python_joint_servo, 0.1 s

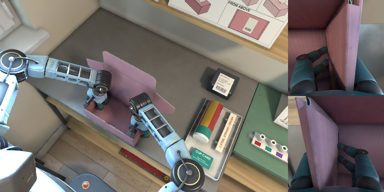R joints 87 17 -99 83 -90 90 154, 464 -60 22, -11 -14 -98, -5 99 -14, 5, tips 18 -12 128, 19 9 128, -19 10 128, -19 -12 129. L joints 100 35 -116 96 -87 87 149, 457 212 26, -12 29 -95, 1 96 29, 5, tips 19 -4 129, 19 -25 129, -19 -25 129, -19 -3 128. Torso joints 604. Base. Camera 182 -206 940, 42 23 -88, 56 -83 5
right.servo_j([1.510, 0.302, -1.720, 1.447, -1.570, 1.570, 2.680])
right.gripper.move(0.005)
right.move_thumb(0.018, -0.012, 0.128)
right.move_index(0.019, 0.009, 0.128)
right.move_middle(-0.019, 0.010, 0.128)
right.move_ring(-0.019, -0.012, 0.129)
left.servo_j([1.746, 0.615, -2.031, 1.676, -1.511, 1.515, 2.595])
left.gripper.move(0.005)
left.move_thumb(0.019, -0.004, 0.129)
left.move_index(0.019, -0.025, 0.129)
left.move_middle(-0.019, -0.025, 0.129)
left.move_ring(-0.019, -0.003, 0.128)
torso.move(0.604)
base.move(0.000, 0.000, 0.000)

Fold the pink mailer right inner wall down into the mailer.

right.servo_j([1.505, 0.268, -1.741, 1.408, -1.576, 1.595, 2.679])
right.gripper.move(0.000)
right.move_thumb(0.018, -0.010, 0.128)
right.move_index(0.019, 0.004, 0.126)
right.move_middle(-0.019, 0.006, 0.127)
right.move_ring(-0.019, -0.005, 0.127)
left.servo_j([1.745, 0.617, -2.033, 1.670, -1.512, 1.517, 2.588])
left.gripper.move(0.000)
left.move_thumb(0.019, -0.011, 0.125)
left.move_index(0.019, -0.010, 0.125)
left.move_middle(-0.019, -0.013, 0.126)
left.move_ring(-0.019, -0.013, 0.121)
